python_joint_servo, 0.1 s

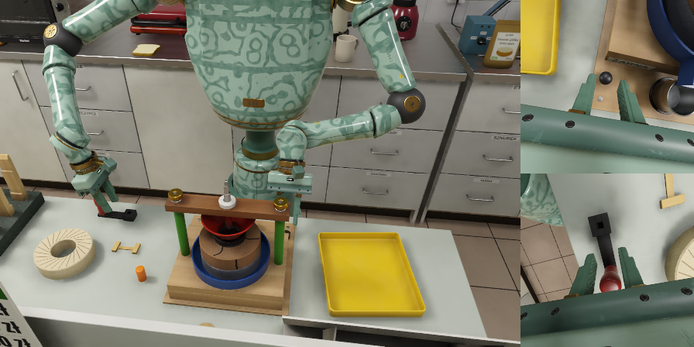R joints 29 65 -63 91 95 -62 -52, 347 -371 51, 1 25 -97, 100 -4 0, 32. L joints 32 33 -84 109 28 -89 110, 361 113 59, 53 -1 -85, -1 -100 1, 31. Torso joints 465. Base. Camera 1104 135 790, -78 -10 -62, -12 99 0
right.servo_j([0.513, 1.126, -1.105, 1.589, 1.665, -1.080, -0.913])
right.gripper.move(0.032)
left.servo_j([0.561, 0.574, -1.461, 1.898, 0.483, -1.561, 1.926])
left.gripper.move(0.031)
torso.move(0.465)
base.move(0.000, 0.000, 0.000)

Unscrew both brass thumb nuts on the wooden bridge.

right.servo_j([0.567, 1.179, -1.101, 1.743, 1.602, -1.136, -0.539])
left.servo_j([0.683, 0.668, -1.523, 2.006, 0.581, -1.433, 1.683])
